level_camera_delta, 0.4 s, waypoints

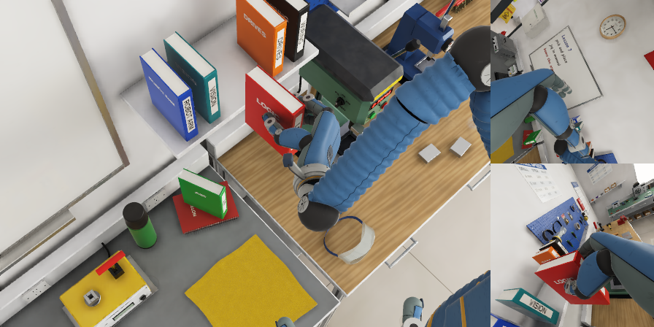R 77 1162 721, -59 42 69, 76 0 65, 34, tips 27 45 198, 36 104 200, 6 105 199, -22 105 193. L 144 838 164, -13 3 99, 98 -18 13, 154, tips 26 17 196, 37 -167 199, 7 -168 200, -22 -169 194. Camera 1942, -1 89 45, 100 1 0

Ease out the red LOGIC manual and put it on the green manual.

R468646464502484500485t501527492i500485496m501492498r500497499 L499500500500500500500
